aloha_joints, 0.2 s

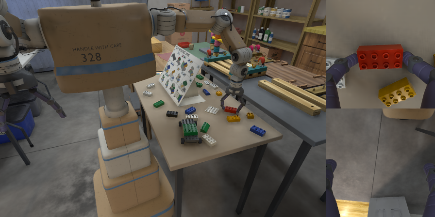R joints -41 144 58 126 -67 29 85, 318 -259 307, 0 0 -100, 0 100 0, 126, tips 0 -74 146, 0 74 147. L joints 80 90 -123 88 -46 2 -52, 187 612 20, 0 0 -100, 76 65 0, 61, tips 0 39 147, 0 -39 147. Torso joints 530. Base. Camera 851 -81 604, -78 32 -54, 40 92 -3
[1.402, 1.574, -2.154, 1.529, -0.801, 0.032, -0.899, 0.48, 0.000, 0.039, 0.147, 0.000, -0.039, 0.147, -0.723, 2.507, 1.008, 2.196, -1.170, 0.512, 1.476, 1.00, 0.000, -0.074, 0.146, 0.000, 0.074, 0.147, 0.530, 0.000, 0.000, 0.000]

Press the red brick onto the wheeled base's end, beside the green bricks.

[1.448, 1.619, -2.090, 1.597, -0.912, -0.007, -0.884, 0.34, 0.000, 0.010, 0.138, 0.000, 0.002, 0.133, -0.723, 2.506, 1.008, 2.196, -1.171, 0.512, 1.476, 1.00, 0.000, -0.074, 0.146, 0.000, 0.074, 0.147, 0.530, 0.000, 0.000, 0.000]
